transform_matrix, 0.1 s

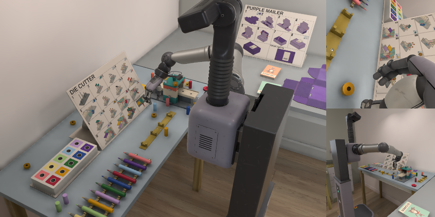R 453 -314 87, -1 0 -100, 43 91 0, 34, tips 12 16 105, 20 63 106, 5 63 105, -8 34 55. Base. Camera -212 837 1007, 38 -71 -59, -88 -47 0
matrix: -0.905 0.425 -0.006 0.453 0.425 0.905 0.001 -0.314 0.005 -0.002 -1.000 0.087; gripper: 0.034; thumb: 0.012 0.016 0.105; index: 0.020 0.063 0.106; middle: 0.005 0.063 0.105; ring: -0.008 0.034 0.055
base: 0.000 0.000 0.000

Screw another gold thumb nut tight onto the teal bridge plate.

matrix: -0.929 0.370 0.000 0.455 0.370 0.929 0.004 -0.308 0.002 0.004 -1.000 0.082; middle: 0.005 0.062 0.106
